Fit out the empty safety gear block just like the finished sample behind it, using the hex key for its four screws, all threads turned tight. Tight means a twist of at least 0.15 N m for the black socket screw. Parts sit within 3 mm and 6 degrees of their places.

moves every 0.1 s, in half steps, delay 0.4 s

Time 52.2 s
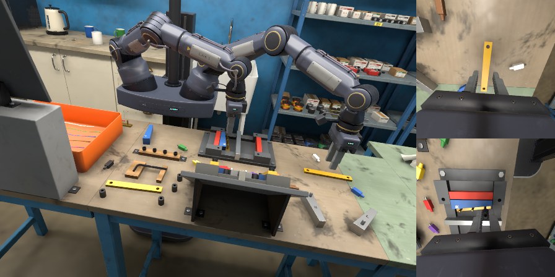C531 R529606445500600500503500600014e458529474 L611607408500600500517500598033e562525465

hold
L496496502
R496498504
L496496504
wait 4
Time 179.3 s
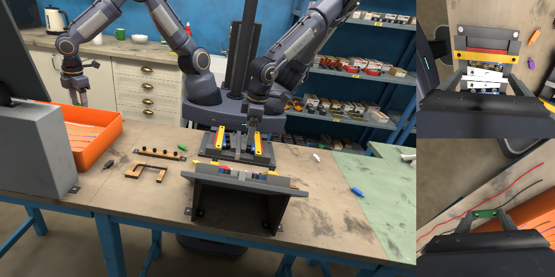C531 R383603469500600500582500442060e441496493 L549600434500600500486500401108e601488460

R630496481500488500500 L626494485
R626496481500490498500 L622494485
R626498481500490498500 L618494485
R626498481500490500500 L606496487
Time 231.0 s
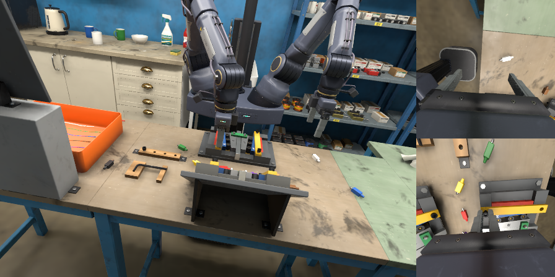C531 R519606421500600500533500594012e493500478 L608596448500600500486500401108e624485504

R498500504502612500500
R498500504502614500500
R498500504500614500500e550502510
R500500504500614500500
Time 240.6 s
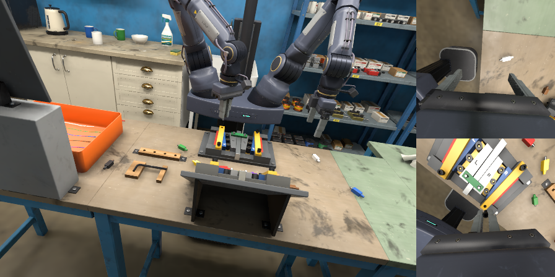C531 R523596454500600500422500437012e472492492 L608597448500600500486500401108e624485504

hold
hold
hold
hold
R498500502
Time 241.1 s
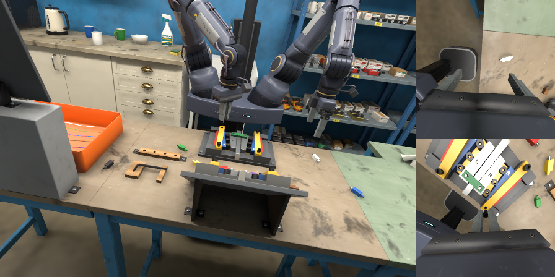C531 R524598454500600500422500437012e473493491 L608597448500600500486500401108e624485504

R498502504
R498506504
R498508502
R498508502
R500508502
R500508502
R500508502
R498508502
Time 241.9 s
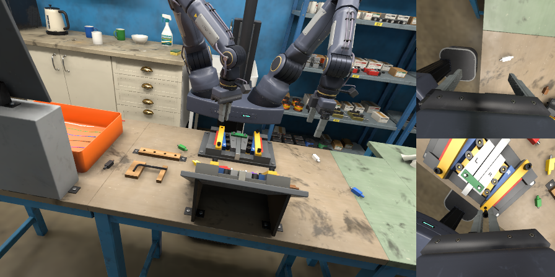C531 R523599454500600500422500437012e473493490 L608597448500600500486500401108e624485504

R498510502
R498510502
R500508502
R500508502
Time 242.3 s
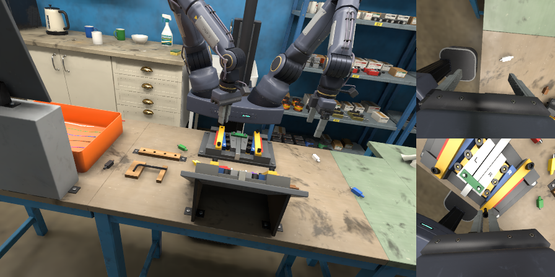C531 R523601454500600500422500437012e473494489 L608597448500600500486500401108e624485504

R500508504
R498510504
R498508502
R500506500
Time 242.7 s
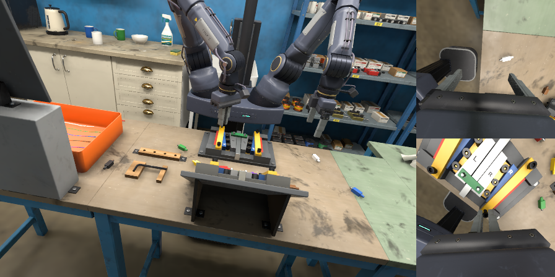C531 R523603454500600500422500437012e474495488 L608597448500600500486500401108e624485504

hold
hold
hold
hold
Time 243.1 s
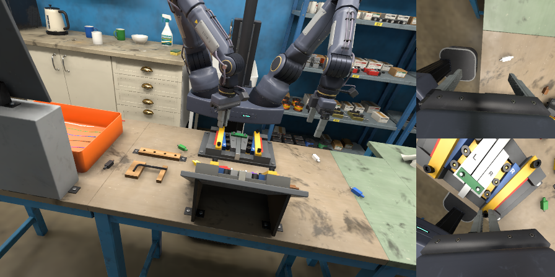C531 R523606454500600500422500437012e474496487 L608597448500600500486500401108e624485504

R500502502
hold
R500498502
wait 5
R498500502500548500500
R498500500500596500500
R498500502500614500500
R498500502498616500500
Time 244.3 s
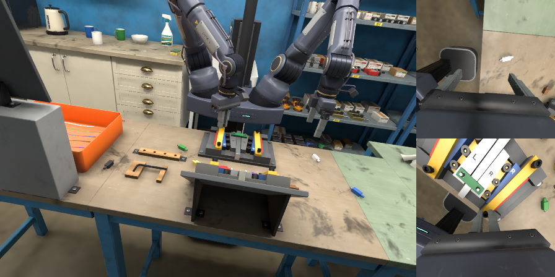C531 R523606454500600500422500437012e474496486 L608596448500600500486500401108e624485504

R496500502500616500500
R496500502500616500500
R496500502500614502500
R496500502500614502500e540486516
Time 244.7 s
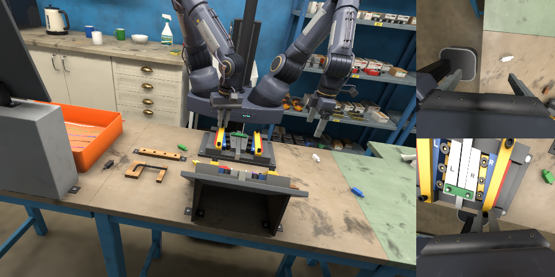C531 R523606454500600501401500487012e478494488 L608596448500600500486500401108e624485504

R496500504500616502500
R496500504500618502500
R496500504500618500500
R496500506500616500500
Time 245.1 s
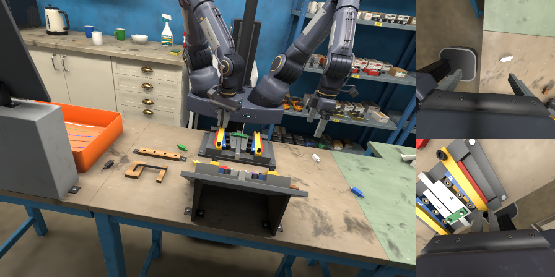C531 R523606454500600500426500567012e484490491 L608597448500600500486500401108e624485504

R496500506502614500500
R496500506502614500500e546494514
R498500506502614502500
R498500506502614502500
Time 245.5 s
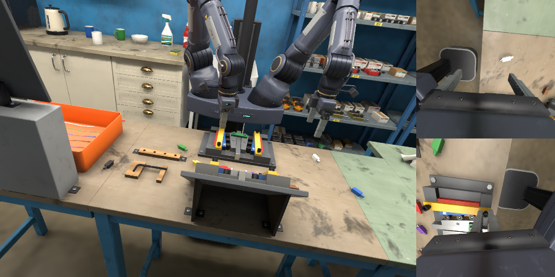C531 R523606454501600500514500599012e494487496 L608597448500600500486500401108e624485504

R498500506502614500500
R498500506500614500500
R500500506500614500500
R500500506502616500500
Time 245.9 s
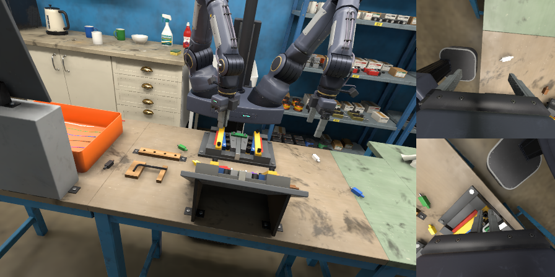C531 R523606454500600500584500554012e504486499 L608597448500600500486500401108e624485504

R500500506502614500500
R500500506500614500500
R500500504500616500500e560514518
R500500504502616500500
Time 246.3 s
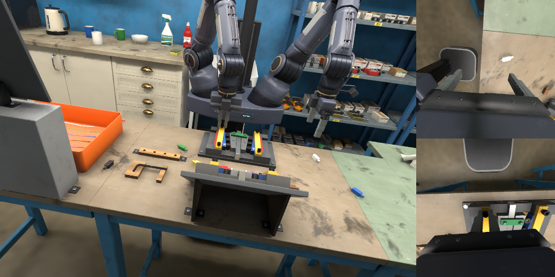C531 R523606454500600499598500481012e511486502 L608597448500600500486500401108e624485504

R500500504500618500500
R500500502500614500500
R500500502500616500500
R500500502500614500500
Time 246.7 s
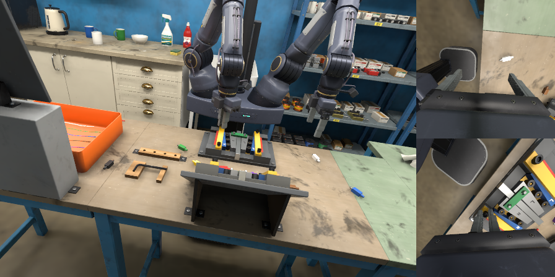C531 R523606454500600500541500409012e525489506 L608597448500600500486500401108e624485504

R498500502500614500500
R498500502500614500500
R498500502500614500500e558540514
R498500502500606500500
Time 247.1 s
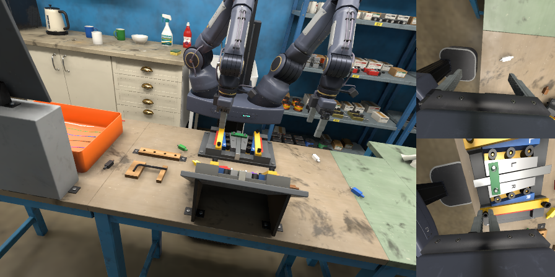C531 R523606454500600500457500410012e537494509 L608596448500600500486500401108e624485504

R498500502500566502500
R498500502500524502500
R498500502498504500500
hold
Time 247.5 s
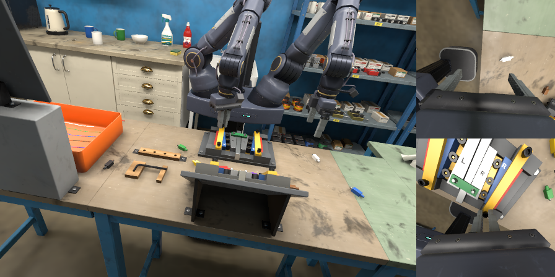C531 R523606454500600500404500473012e548502512 L608597448500600500486500401108e624485504

hold
R498500502500500500510 L486490500504490500460
R498498502500498500507 L468480498510478502460
R498492502500484500500 L442464496520462502460
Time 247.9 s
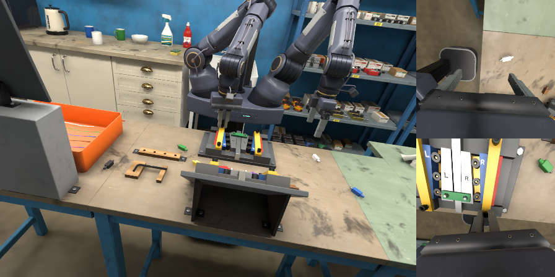C531 R523606454500600500400500493012e550503512 L608597448500600500486500401108e624485504

R496484500500466500510 L418448495528446504500
R492468496500440500500 L406440493532438506460
R488464490500416500500 L400438489532434510460
R474474476500400500500 L394438487532432514460
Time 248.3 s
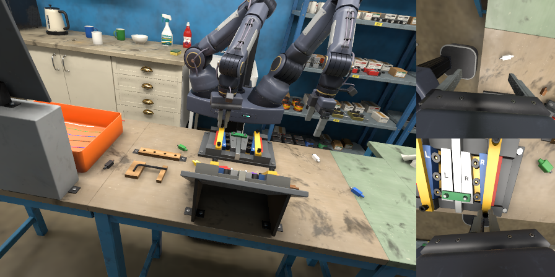C531 R523606454500600500400500492012e550503512 L605595447499600503493503400108e623485502

R462486462500392500500 L392436485532430520460
R452494452500390500500 L390434483528430524460
R448496446500390500500e428488440 L390432481524430526460
R448498448500390500500e430494442 L392432481520432528500
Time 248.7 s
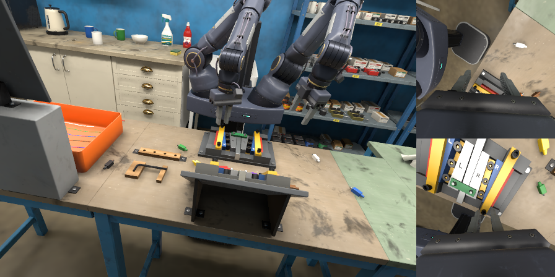C531 R522601452500600500412500452022e543497513 L586583445489597523535525410068e620487494

R448498448500392500500e428498446 L396436479516432532500
R446498446500390498500e424502449 L406444477512438530500
R448498446500390498500 L424460481510448526469
R448498446498390500500 L452486488506466516500
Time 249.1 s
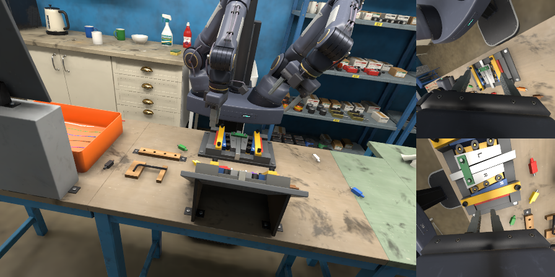C531 R513599442500600500474500403022e527492502 L563569441460587529568549446068e617487489

R450500448498392500500 L480508494502484508500
R450500448500392500500 L494516498500494504500
R448498444500390500500 L498514500
R448498446500390500500
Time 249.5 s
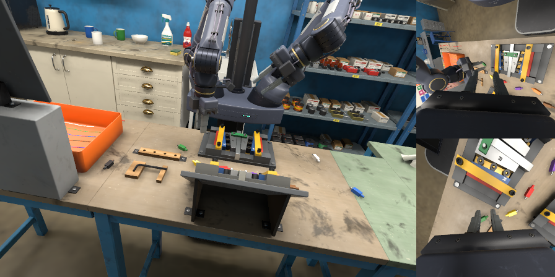C531 R502599430500600500553500415022e511492491 L543558437434573515572568484028e617486492

R448498446500390500500
R448500446498390500500e450536464
R450500448498392500500
R450500448500392500500
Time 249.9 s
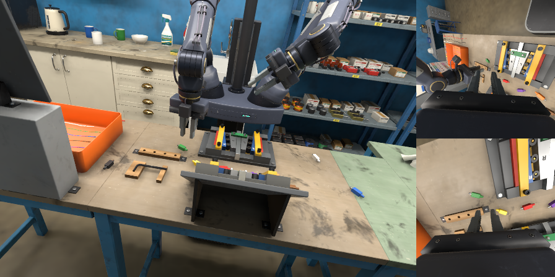C531 R489599417500600501599500490022e493498481 L540560435430571510570571490024e617486491

R452502450500394500500
R462510460498406500500
R472520472498420500500
R486528488500450500500
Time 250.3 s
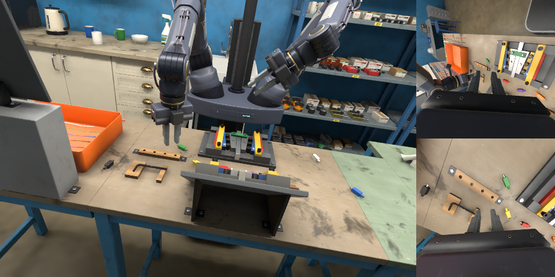C531 R479599406500600500581500558022e484503475 L540560435430571510570571490024e617486492

R496530496500476500500
R500524500498490500500
R500514502
hold
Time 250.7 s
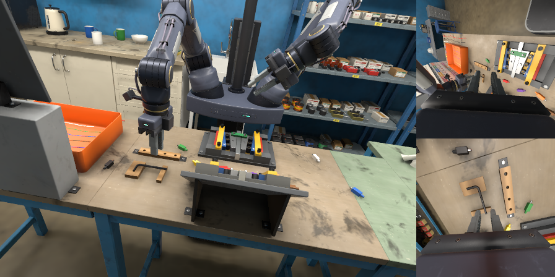C531 R470603397500600501520499598022e475514469 L540560435430571510570571490024e617486492

hold
hold
hold
hold
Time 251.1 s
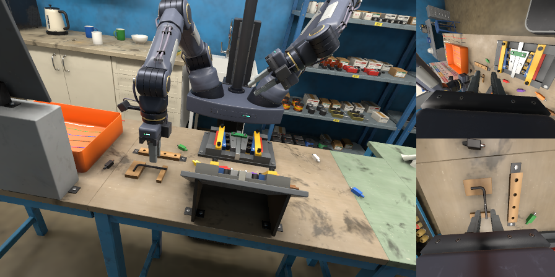C531 R470607396500600500513500599022e474516468 L540560436430571510570571490024e617486492

hold
hold
L502500502
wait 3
R502512502
R504524502
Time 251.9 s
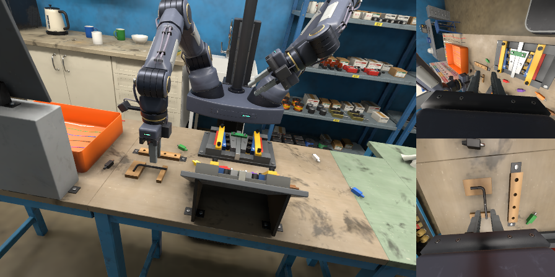C531 R470607396500600500513500599022e474515468 L540560435430571510570571490024e617486492

R502534502500502500500
R500536502
R500532502
R500522502
R500510502
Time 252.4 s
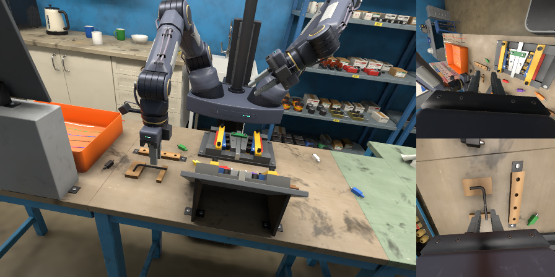C531 R470610396500600500513500599022e474517467 L540560435430571510570571490024e617486492

hold
hold
R500498502500500500478
hold
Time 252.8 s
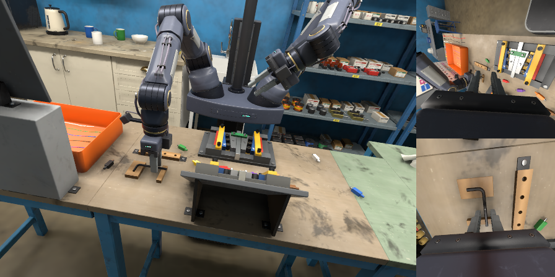C531 R470617396500600500514500599022e474520465 L540560435430571510570571490024e617486492

hold
hold
hold
hold
hold
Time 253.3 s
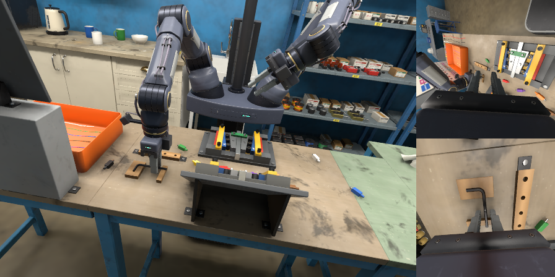C531 R470617396500600500514500599007e474520465 L540560435430571510570571490024e617486492

hold
R500490504
R502478504
R504458504500504500500
R508444506500512498500
R522442516500532492500
R536450528502554486500e512462526
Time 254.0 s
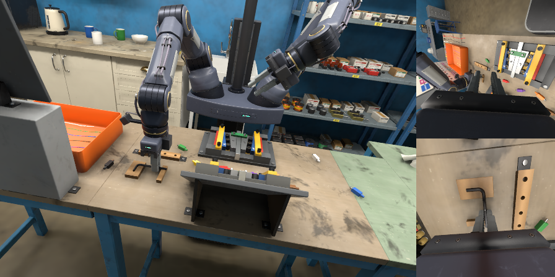C531 R470616396500600500514500599006e474519466 L540560435430571510570571490024e617486492

R548460538504574480500e514458530
R556466542508586478500
R560466544512592476500
R560468544514590476500
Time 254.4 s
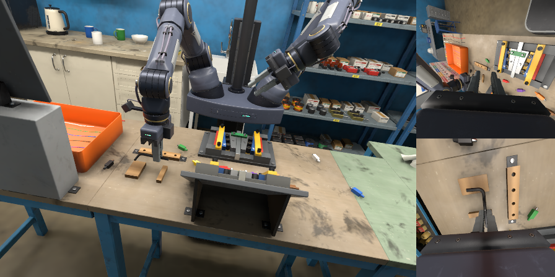C531 R474605398504600500530499595006e476511470 L540560435430571510570571490024e617486492

R560466544518590474500
R560466544522590474500
R558466544526588474500
R558468544530586474500
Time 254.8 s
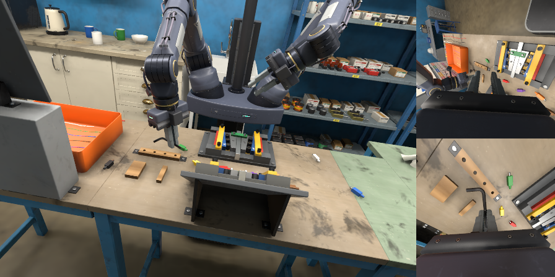C531 R486598407520598498580485558006e478502478 L540560435430571510570571490024e617486492

R558468544534584472500
R560466544538584472500
R558464544542582472500
R558466544544578472500e514478532
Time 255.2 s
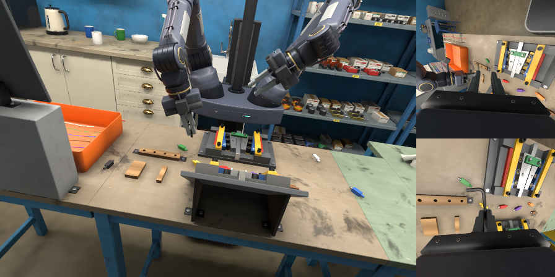C531 R499591416536593495593463493006e480494487 L540560435430571510570571490024e617486492

R558466546548576470500e512478532
R558466544550574470500e508480532
R554466542552570472500
R550470538548560474500
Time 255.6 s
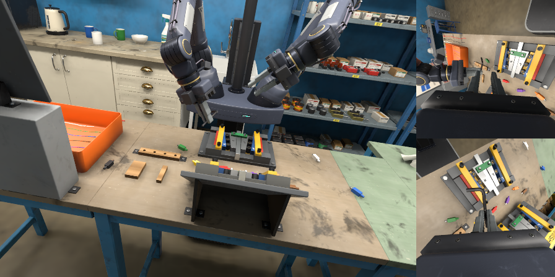C531 R512584425552585494559459431006e482489495 L540560435430571510570571490024e617486492

R538476530538546480500
R522486520524528488500
R510492510512514492500
hold
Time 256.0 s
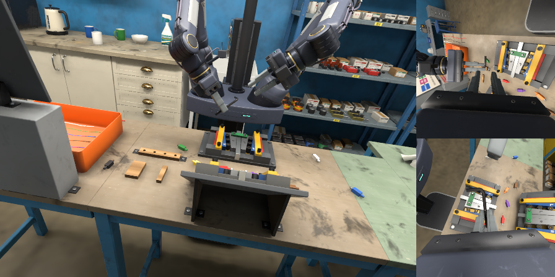C531 R524577434565575492506484401006e484485502 L540560435430571510570571490024e617486491

hold
hold
hold
L492506504
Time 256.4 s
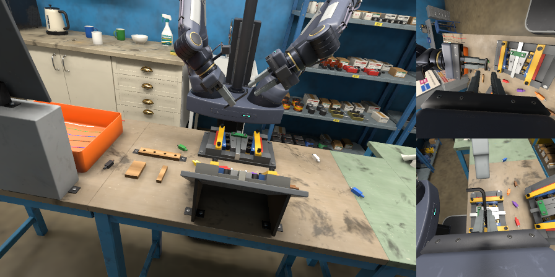C531 R528575437570571490487500401006e483484504 L540560435430571510570571490024e617486491

L482514506500500498500
L474522506
L472528506
L470530506
L472526506
